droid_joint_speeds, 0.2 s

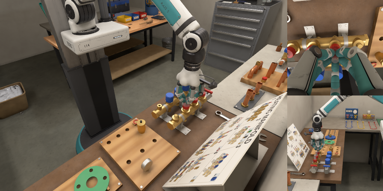R joints -14 50 82 0 48 158, 664 150 129, 0 -1 -100, -81 -58 1, 14, tips 0 -15 146, 14 -4 146, 9 12 145, -9 13 145, -15 -4 146. Torso joints 785. Base. Camera 997 -326 585, -64 47 -61, 62 78 -5

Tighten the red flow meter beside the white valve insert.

[0.00, 0.00, 0.01, -0.01, -0.01, -1.75, 0.90, 0.000, -0.013, -0.003, 0.013, -0.005, -0.002, 0.010, 0.010, -0.002, -0.009, 0.008, 0.000, -0.012, -0.006, -0.001, 0.000, 0.000, 0.000, 0.00]
